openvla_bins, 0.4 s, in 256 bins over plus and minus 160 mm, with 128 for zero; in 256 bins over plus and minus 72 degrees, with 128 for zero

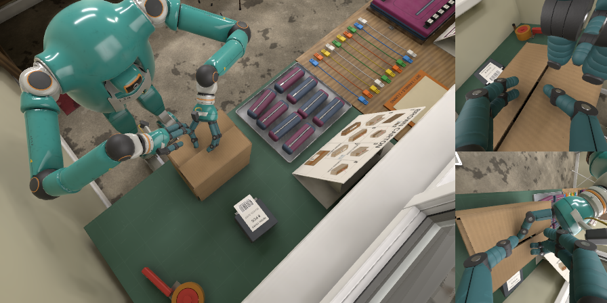R -146 -44 913, 58 -14 80, 54 -67 -51, 40, tips 0 -29 145, 12 28 146, -12 28 147. L -84 -21 960, -7 95 30, -91 -19 38, 39, tips 0 28 145, 12 -28 147, -12 -27 147. Base. Camera 1096, -2 -38 -93

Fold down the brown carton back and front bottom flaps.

128 128 128 128 128 128 82 128 128 128 128 128 128 128 128 128 125 128 128 113 111 105 81 128 128 128 128 128 128 128 127 128 128 128 128
